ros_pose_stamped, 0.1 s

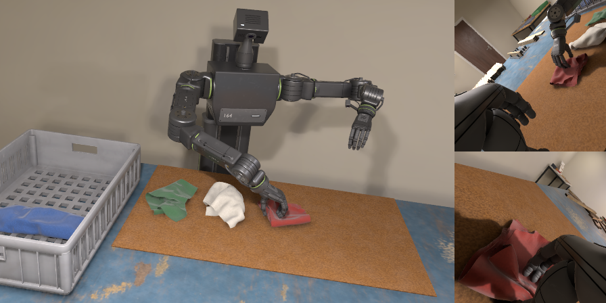R 601 -6 15, 1 9 -100, 10 99 9, 31, tips 12 13 104, 17 56 106, 3 56 105, -11 56 102, -23 58 92. L 448 323 187, 13 -11 -99, -78 61 -17, 40, tips 13 -13 104, 18 -66 105, 3 -65 105, -11 -66 102, -23 -68 92. Base. Camera 1806 -530 807, -87 25 -41, 23 97 10
right_pose: {position: {x: 0.6013, y: -0.0058, z: 0.0147}, orientation: {x: 0.052, y: 0.998, z: 0.046, w: 0.001}}
right_gripper: {position: 0.0306}
right_thumb: {thumb_x: 0.0125, thumb_y: 0.0128, thumb_z: 0.1045}
right_index: {index_x: 0.0175, index_y: 0.0557, index_z: 0.1055}
right_middle: {middle_x: 0.0035, middle_y: 0.0564, middle_z: 0.1051}
right_ring: {ring_x: -0.0108, ring_y: 0.0564, ring_z: 0.1020}
right_little: {little_x: -0.0229, little_y: 0.0576, little_z: 0.0917}
left_pose: {position: {x: 0.4477, y: 0.3234, z: 0.1872}, orientation: {x: -0.437, y: 0.895, z: -0.078, w: 0.036}}
left_gripper: {position: 0.0400}
left_thumb: {thumb_x: 0.0127, thumb_y: -0.0129, thumb_z: 0.1044}
left_index: {index_x: 0.0180, index_y: -0.0656, index_z: 0.1050}
left_middle: {middle_x: 0.0033, middle_y: -0.0654, middle_z: 0.1053}
left_ring: {ring_x: -0.0107, ring_y: -0.0663, ring_z: 0.1024}
left_little: {little_x: -0.0232, little_y: -0.0677, little_z: 0.0918}
base: {forward: 0.0000, left: 0.0000, turn_left: 0.000}

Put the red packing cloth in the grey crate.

right_pose: {position: {x: 0.6018, y: -0.0028, z: 0.0139}, orientation: {x: 0.052, y: 0.997, z: 0.055, w: 0.002}}
right_gripper: {position: 0.0199}
right_thumb: {thumb_x: 0.0125, thumb_y: 0.0189, thumb_z: 0.1045}
right_index: {index_x: 0.0175, index_y: 0.0497, index_z: 0.1055}
right_middle: {middle_x: 0.0035, middle_y: 0.0514, middle_z: 0.1051}
right_ring: {ring_x: -0.0108, ring_y: 0.0514, ring_z: 0.1020}
right_little: {little_x: -0.0229, little_y: 0.0526, little_z: 0.0917}
left_pose: {position: {x: 0.4478, y: 0.3235, z: 0.1872}, orientation: {x: -0.437, y: 0.895, z: -0.078, w: 0.036}}
left_thumb: {thumb_x: 0.0127, thumb_y: -0.0130, thumb_z: 0.1044}
left_index: {index_x: 0.0178, index_y: -0.0651, index_z: 0.1058}
left_middle: {middle_x: 0.0034, middle_y: -0.0658, middle_z: 0.1051}
left_ring: {ring_x: -0.0101, ring_y: -0.0665, ring_z: 0.1018}
left_little: {little_x: -0.0229, little_y: -0.0677, little_z: 0.0919}
